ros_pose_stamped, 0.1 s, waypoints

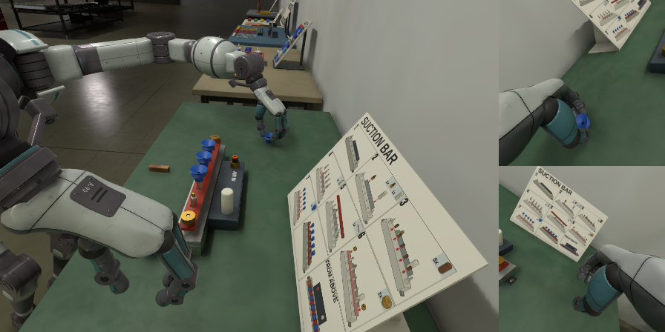R 892 -282 183, 0 0 -100, 96 27 0, 38, tips 21 29 153, 34 87 155, 9 87 154. L 856 471 36, 0 1 -100, -97 26 0, 28, tips 22 -34 153, 34 -81 154, 9 -84 154. Base. Camera 1069 -444 497, -25 80 -54, 94 33 5
right_pose: {position: {x: 0.8919, y: -0.2817, z: 0.1826}, orientation: {x: 0.604, y: 0.797, z: 0.000, w: 0.002}}
right_gripper: {position: 0.0378}
right_thumb: {thumb_x: 0.0211, thumb_y: 0.0289, thumb_z: 0.1531}
right_index: {index_x: 0.0337, index_y: 0.0871, index_z: 0.1546}
right_middle: {middle_x: 0.0092, middle_y: 0.0871, middle_z: 0.1540}
left_pose: {position: {x: 0.8561, y: 0.4710, z: 0.0359}, orientation: {x: -0.610, y: 0.793, z: 0.004, w: 0.003}}
left_gripper: {position: 0.0282}
left_thumb: {thumb_x: 0.0217, thumb_y: -0.0336, thumb_z: 0.1527}
left_index: {index_x: 0.0338, index_y: -0.0807, index_z: 0.1542}
left_middle: {middle_x: 0.0090, middle_y: -0.0836, middle_z: 0.1542}
base: {forward: 0.0000, left: 0.0000, turn_left: 0.000}

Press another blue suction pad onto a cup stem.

right_pose: {position: {x: 0.8917, y: -0.2813, z: 0.1829}, orientation: {x: 0.605, y: 0.796, z: -0.003, w: 0.001}}
right_thumb: {thumb_x: 0.0210, thumb_y: 0.0291, thumb_z: 0.1531}
right_index: {index_x: 0.0335, index_y: 0.0874, index_z: 0.1548}
right_middle: {middle_x: 0.0092, middle_y: 0.0872, middle_z: 0.1540}
left_pose: {position: {x: 0.8347, y: 0.4259, z: 0.0781}, orientation: {x: -0.608, y: 0.794, z: 0.004, w: 0.002}}
left_gripper: {position: 0.0146}
left_thumb: {thumb_x: 0.0227, thumb_y: -0.0476, thumb_z: 0.1497}
left_index: {index_x: 0.0328, index_y: -0.0737, index_z: 0.1532}
left_middle: {middle_x: 0.0088, middle_y: -0.0771, middle_z: 0.1523}
base: {forward: -0.0001, left: 0.0001, turn_left: 0.000}
